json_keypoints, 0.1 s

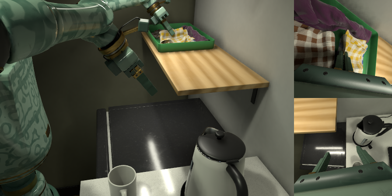R 464 -188 398, 56 10 -82, 17 -99 0, 82. L 708 362 378, 54 -33 -77, -2 -93 38, 3. Base. Camera 348 -768 679, 18 86 -48, 98 -21 -1
{"right": {"points": [397.3, -200.2, 496.6, 455.6, -138.4, 397.8, 472.7, -238.4, 397.4]}, "left": {"points": [642.9, 401.2, 470.6, 707.8, 351.3, 382.2, 708.3, 372.3, 373.6]}, "base": [0.0, 0.0, 0.000]}

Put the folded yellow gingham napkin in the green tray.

{"left": {"points": [643.1, 399.3, 471.0, 707.9, 342.5, 385.4, 708.7, 377.4, 371.2]}, "base": [0.2, 0.0, 0.000]}
